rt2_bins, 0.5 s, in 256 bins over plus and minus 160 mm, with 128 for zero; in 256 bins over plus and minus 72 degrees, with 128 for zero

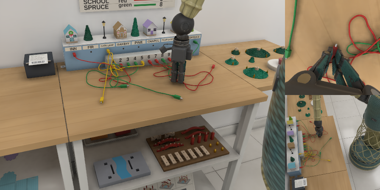R 539 -469 824, -1 0 -100, 12 -99 0, 11. Camera 226 452 1299, 40 -76 -51, -88 -48 2

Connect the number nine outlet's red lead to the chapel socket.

0 154 107 175 128 128 99 255
